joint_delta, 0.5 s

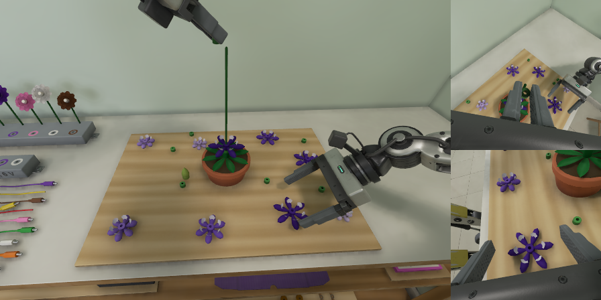R joints 85 80 -110 113 -49 44 -79, 364 -222 68, 10 74 -67, 99 -13 0, 100. L joints 130 17 -115 82 -36 40 -21, 516 -77 363, 28 -69 -67, -93 -38 0, 14. Torso joints 341. Base. Head -11 42. Camera 122 -16 461, 73 -14 -67, -19 -98 0

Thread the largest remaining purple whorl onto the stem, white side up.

R448471492467522463439495 L485469503470498495503498 B500500500
